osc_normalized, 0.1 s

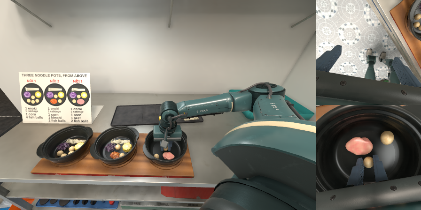R 354 -300 44, 2 1 -100, 59 81 2, 21. L 508 259 242, 0 0 -100, 0 -100 0, 110. Base. Head -38 35. Camera 99 -54 525, 65 -51 -57, -62 -79 0

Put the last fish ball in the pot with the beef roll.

[-0.001, 0.003, -0.002, 0.000, 0.000, 0.000, 0.69, 0.000, 0.000, 0.000, 0.000, 0.000, 0.000, -1.00, 0.000, 0.000, 0.000, 0.000, 0.000]
